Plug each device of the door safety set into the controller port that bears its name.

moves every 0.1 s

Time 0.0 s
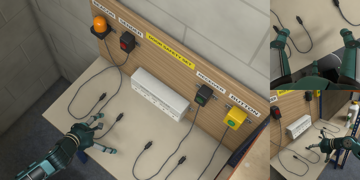C566 R460819348544587523488531406148t500416653i573542653m427542653e379774279

hold
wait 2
R500499500e500504500
Re500508500
Re500510500
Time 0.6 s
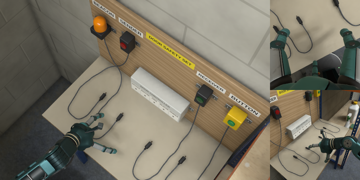C566 R460818348544587523488531406148t500416653i573542653m427542653e379775279

Re500511500
Re501512501
Re501514501
Re502516501
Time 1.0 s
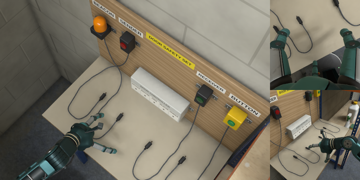C566 R460818348544587523488532406148t500416653i573542653m427542653e380780279

Re502518502
Re503520502
Re504521503
Re504522503
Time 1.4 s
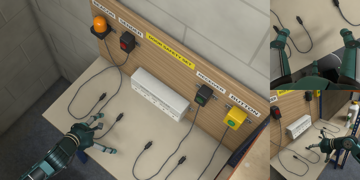C566 R460818348544587523488531406148t500416653i573542653m427542653e381788280

R500499500e505522504
Re506522504
Re507522505
Re507522505
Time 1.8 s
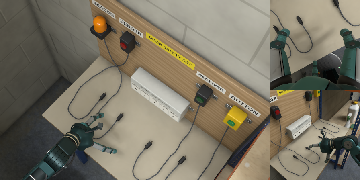C566 R460818348544587523488532406148t500416653i573542653m427542653e383797282

Re508522506
Re509522506
Re510522507
Re510522508
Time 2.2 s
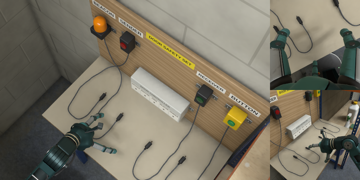C566 R460818348544587523488532406148t500416653i573542653m427542653e386806284

Re511522508
Re512521509
Re513521509
R500500500e514521510
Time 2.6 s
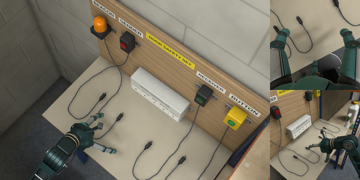C566 R460818348544587523488532406148t500416653i573542653m427542653e391814288

Re515521511
Re516520511
Re515517511
Re512513509
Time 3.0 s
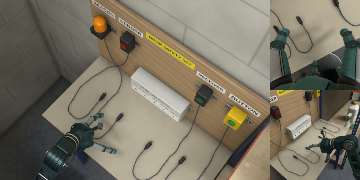C566 R460818348544587523488532406148t500416653i573542653m427542653e397823292

R500501500e509510507
Re508508506
hold
Re505505504
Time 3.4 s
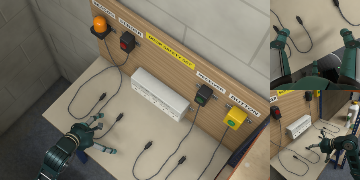C566 R460818348544587523488531406148t500416653i573542653m427542653e400826294

hold
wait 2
R500501500
hold
hold
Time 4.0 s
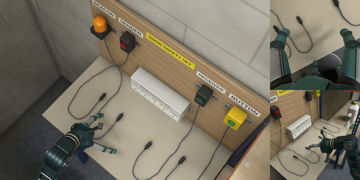C566 R460818348544587523488532406148t500416653i573542653m427542653e401827295

R506493501502498502500t500502500i499499500m501499500
R513484502505496504500t500507500i494497500m506497500
R521475503509494503500t500512500i490494500m510494500
R526472504512494501500t500511500i490494500m510494500
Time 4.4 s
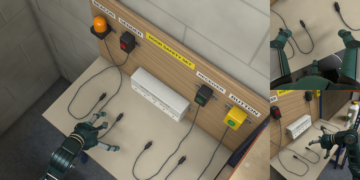C566 R465813349539587531491537408137t500424653i566538653m434538653e409825297

R527474504515497496500t500508500i491495500m509495500
R526478504515501492500t500505500i491495500m509495500
R524486505515503490500t500504500i491495500m509495500
R524491506514504489500t500506500i491495500m509495500
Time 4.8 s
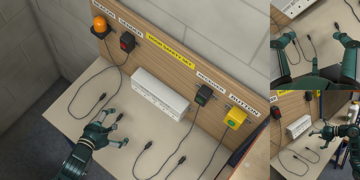C566 R476803351546575548496556417112t500433653i555532653m445532653e413824295

R524497505514505490500t500507500i491495500m509495500
R523501504513506490500t500508500i490494500m510494500
R520504503511505492500t500508500i490494500m510494500
R515505503508504493500t500508500i490494500m510494500
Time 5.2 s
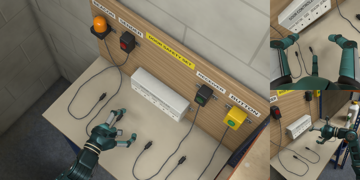C566 R485803354558559556499570428088t500442653i543525653m457525653e406826291

R510503502505503495500t500508500i490494500m510494500
R505503501503502497500t500508500i489494500m511494500
Rt500510500i489494500m511494500
Rt500512500i489493500m511493500
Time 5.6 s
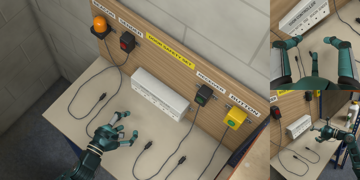C566 R488804354562553558500574432062t500453653i531518653m469518653e404827290

Rt500512500i489493500m511493500
Rt500513499i494497499m506497499
Rt500513499i495497499m505497499
Rt500513500
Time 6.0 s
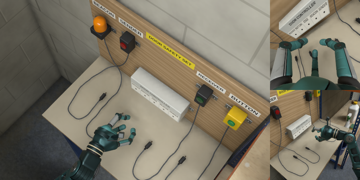C566 R488804354562553557500573432036t500470652i521512652m479512652e404827290

Rt500507497i488493495m512493495
Rt500501500i499500500m501500500
R499500501t500501500i499500500m501500500
R495504503502501502500t500513495i488493493m512493493
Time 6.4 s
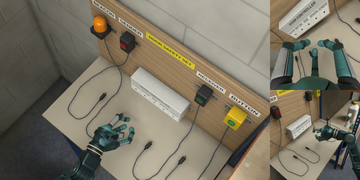C566 R488804354562553557500573432025t500476652i516509651m484509651e403827290

R489508506505502505500t500500501i503502501m497502501
R483513510508502508500t500500501i500500501m500500501
R479516512509502509500t500495503i509505504m491505504
R478520513510503511500i505503502m495503502
